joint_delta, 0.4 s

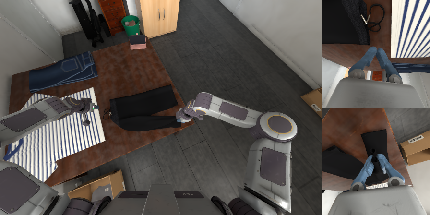R joints 96 31 73 98 62 -9 -117, 386 -106 702, -2 25 -97, -100 -9 0, 3. L joints 135 39 1 98 16 -13 -43, 447 387 735, 34 -2 -94, 7 100 0, 0. Torso joints 308. Base. Head 0 69. Camera 216 0 1325, 36 0 -93, 0 -100 0

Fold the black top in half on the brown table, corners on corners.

R493509490541477598535498 L500500500501500500500500 B500500500 E500500
